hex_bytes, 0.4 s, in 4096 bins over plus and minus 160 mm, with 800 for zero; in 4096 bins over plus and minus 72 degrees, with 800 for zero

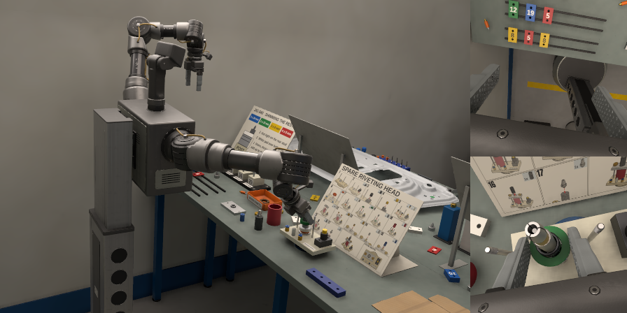R 337 861 1887, 55 77 34, 53 0 -85, 44. L -157 499 2482, 0 100 0, 47 0 -88, 110. Base. Camera 961, 2 32 95, 100 -7 0

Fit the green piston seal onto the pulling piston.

7B07FB85D800800800A94800800800800800800000800800800
